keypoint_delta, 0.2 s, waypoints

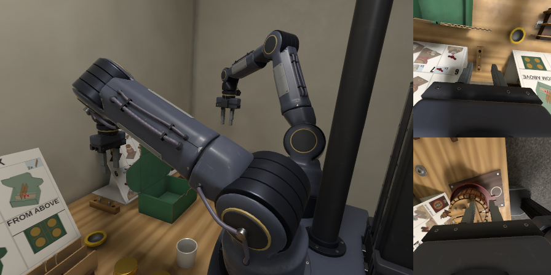R 109 179 1049, 0 100 0, 85 0 -53, 32. L -317 299 698, 0 100 0, -38 0 -93, 43. Base. Camera 482, 1 24 97, 100 -6 0

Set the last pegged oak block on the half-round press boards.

R500500500 L504553509500500501501500500 B500500500
